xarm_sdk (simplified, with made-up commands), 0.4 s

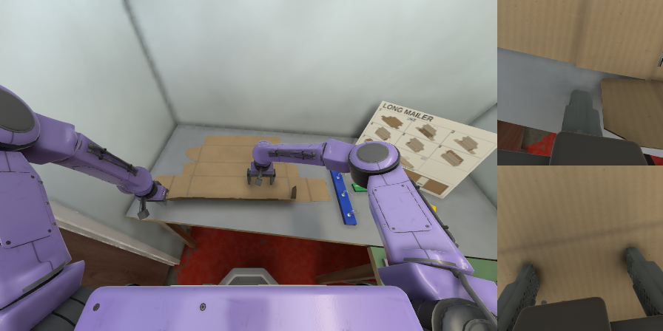R 540 -56 14, 0 0 -100, -2 -100 0, 94. L 422 359 37, 11 1 -99, -2 -100 -1, 0. Base. Head 0 53. Camera 121 2 686, 61 0 -79, 0 -100 0
right.set_servo_cartesian([539.9, -55.5, 13.9, 180.0, -0.2, -1.4])
right.set_gripper_position(846)
left.set_servo_cartesian([422.1, 358.8, 37.4, -179.5, -6.3, -1.3])
left.set_gripper_position(0)
base.move(0.0, 0.0, 0.0)
head.move(-0.1, 52.8)

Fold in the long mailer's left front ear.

right.set_servo_cartesian([539.0, -56.5, 5.9, 179.9, 0.2, -1.4])
right.set_gripper_position(850)
left.set_servo_cartesian([417.5, 306.9, 25.2, -175.6, -8.3, -1.7])
base.move(-0.1, 0.0, 0.0)
